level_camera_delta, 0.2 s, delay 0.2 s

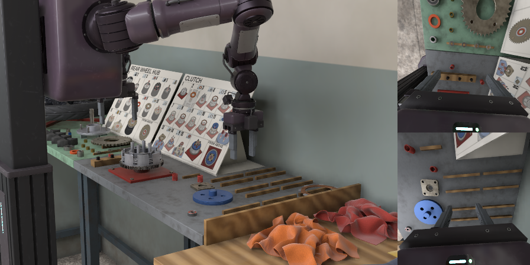R 125 411 1629, 0 100 -1, 83 0 55, 56. L -274 374 1970, 0 100 0, 84 0 55, 110. Base. Camera 508, 0 21 98, 100 0 0

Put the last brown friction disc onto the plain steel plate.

R591511463500500500500 L500500500500500500500 B500500500
